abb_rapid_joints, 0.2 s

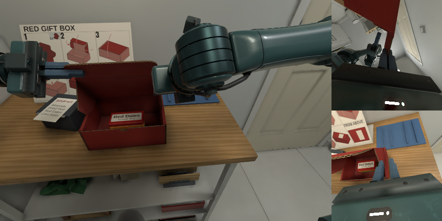R joints 108 37 -89 132 -120 94 94, 445 -99 196, 76 -1 -65, -1 -100 1, 16. L joints 73 57 -63 96 -26 56 70, 482 115 243, 2 -99 -11, 76 -6 64, 2. Torso joints 321. Base. Camera 112 -16 409, 75 -15 -64, -19 -98 0
T_ROB_R: MoveAbsJ [108.5,36.6,-88.8,132.0,-120.0,94.0,94.1], vmax, fine, tool0;
T_ROB_R: g_MoveTo 16.1;
T_ROB_L: MoveAbsJ [72.9,56.5,-63.1,95.7,-25.5,56.3,70.4], vmax, fine, tool0;
T_ROB_L: g_MoveTo 2.0;
Set_torso [321.0];
Set_base [0.0,0.0,0.0];

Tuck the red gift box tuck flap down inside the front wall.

T_ROB_R: MoveAbsJ [109.7,41.2,-85.2,131.0,-113.1,89.7,84.0], vmax, fine, tool0;
T_ROB_R: g_MoveTo 0.1;
T_ROB_L: MoveAbsJ [68.1,57.7,-59.6,98.3,-26.0,54.2,58.2], vmax, fine, tool0;
T_ROB_L: g_MoveTo 0.2;
